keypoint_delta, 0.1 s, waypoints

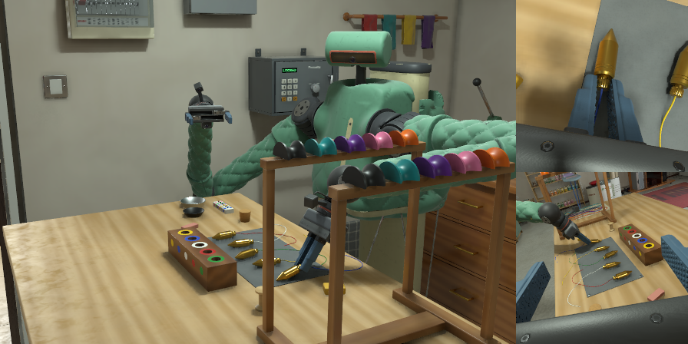R -147 258 1717, 23 7 -97, -97 0 -23, 110. L 102 507 1186, -48 84 -26, -48 0 88, 12. Camera 537, 0 24 97, 100 0 0

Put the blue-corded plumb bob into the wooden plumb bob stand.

R500500500499500501499500501 L491463496501500495497500503
